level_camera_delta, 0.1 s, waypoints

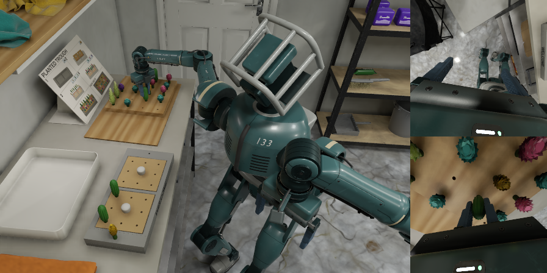R -285 878 1330, 0 100 1, 72 -1 69, 25. L 182 608 397, 0 100 0, -70 0 71, 110. Base. Camera 960, 1 66 75, 100 -2 0

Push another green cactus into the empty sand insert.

R500470500500500500476 L500500500 B500500500
